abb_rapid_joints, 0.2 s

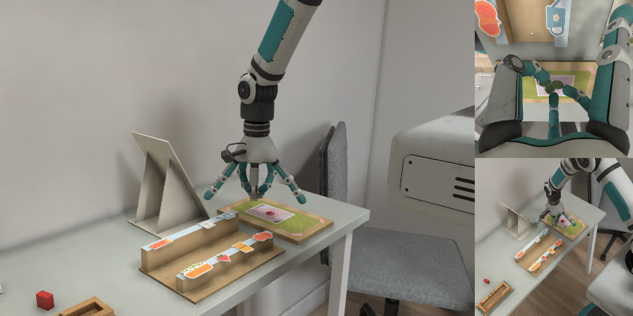R joints 12 53 94 -1 33 42, 610 -116 77, 0 -1 -100, 60 -80 1, 32, tips 0 -25 132, 106 -35 135, 14 19 133, -14 19 132, -107 -35 134. Torso joints 777. Base. Camera -10 630 451, 65 -71 -28, -74 -68 2
MoveAbsJ [11.7,53.0,93.6,-1.1,33.5,42.4], vmax, fine, tool0;
g_MoveTo 32.3;
Set_thumb [0.0,-25.3,132.2];
Set_index [106.3,-34.6,135.1];
Set_middle [13.8,18.9,132.7];
Set_ring [-14.1,19.1,132.2];
Set_little [-107.4,-34.6,133.9];
Set_torso [776.6];
Set_base [0.0,0.0,0.0];

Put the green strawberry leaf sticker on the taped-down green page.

MoveAbsJ [14.9,57.3,84.6,-1.5,38.0,39.5], vmax, fine, tool0;
g_MoveTo 30.6;
Set_thumb [0.0,-24.1,131.5];
Set_index [110.5,-36.0,131.5];
Set_middle [14.3,17.0,131.7];
Set_ring [-14.4,18.6,132.0];
Set_little [-108.5,-34.7,133.7];
Set_base [0.0,-0.1,0.0];
